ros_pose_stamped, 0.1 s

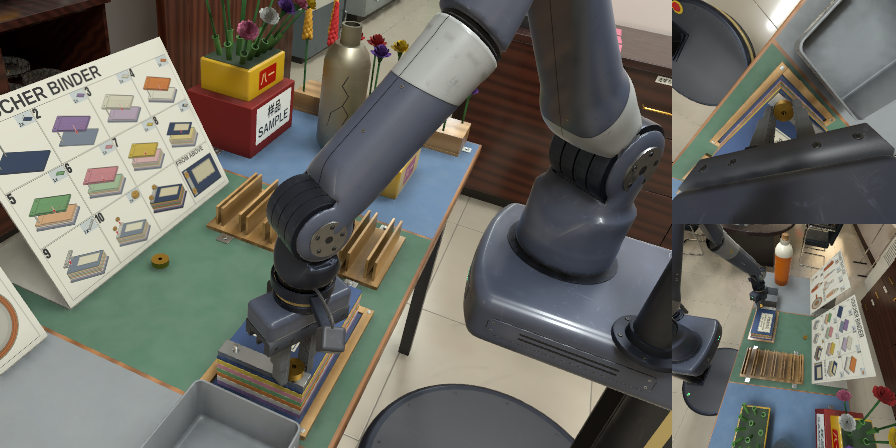R 332 359 79, 1 -1 -100, 47 89 0, 26. Base. Camera 158 784 621, 26 -77 -58, -91 -40 11
pose: {position: {x: 0.3321, y: 0.3595, z: 0.0789}, orientation: {x: 0.240, y: 0.971, z: -0.002, w: 0.006}}
gripper: {position: 0.0264}
base: {forward: 0.0000, left: 0.0000, turn_left: 0.000}

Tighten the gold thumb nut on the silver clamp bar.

pose: {position: {x: 0.3311, y: 0.3601, z: 0.0791}, orientation: {x: 0.277, y: 0.961, z: -0.002, w: 0.003}}
gripper: {position: 0.0000}
base: {forward: 0.0001, left: 0.0000, turn_left: 0.000}
